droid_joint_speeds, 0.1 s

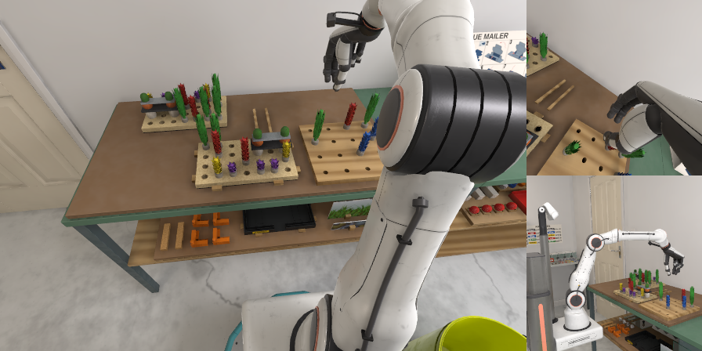R joints 18 16 77 -3 62 -40, 714 -144 240, -1 1 -100, 100 1 -1, 30, tips 21 41 177, 34 92 178, 9 92 178, -14 57 94, -30 56 85. Torso joints 326. Base. Camera 19 148 629, 65 -6 -76, -10 -100 0

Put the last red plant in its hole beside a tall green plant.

[0.34, 0.31, -0.25, 0.24, 0.03, -0.47, 0.77, 0.000, 0.000, 0.000, 0.000, 0.000, 0.000, 0.000, 0.000, 0.000, 0.000, 0.000, 0.000, 0.000, 0.000, 0.000, 0.000, 0.000, 0.000, 0.00]
